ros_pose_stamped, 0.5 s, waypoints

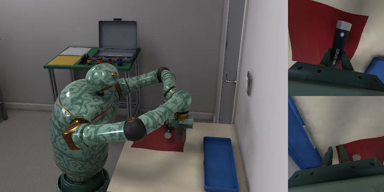R 580 -43 108, 0 0 -100, -100 -6 0, 22. L 499 114 66, 0 0 -100, 100 7 0, 32. Base. Camera 742 -1263 933, -24 87 -44, 97 25 -3
right_pose: {position: {x: 0.5803, y: -0.0430, z: 0.1078}, orientation: {x: -0.729, y: 0.685, z: 0.000, w: 0.003}}
right_gripper: {position: 0.0215}
left_pose: {position: {x: 0.4995, y: 0.1137, z: 0.0660}, orientation: {x: -0.682, y: -0.731, z: 0.000, w: 0.003}}
left_gripper: {position: 0.0319}
base: {forward: 0.0000, left: 0.0000, turn_left: 0.000}

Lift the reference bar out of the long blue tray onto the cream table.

right_pose: {position: {x: 0.5800, y: -0.0272, z: 0.0848}, orientation: {x: -0.729, y: 0.685, z: 0.000, w: 0.003}}
left_pose: {position: {x: 0.4988, y: 0.1116, z: 0.0338}, orientation: {x: -0.682, y: -0.731, z: 0.000, w: 0.003}}
left_gripper: {position: 0.0221}
base: {forward: 0.0003, left: -0.0002, turn_left: -0.001}
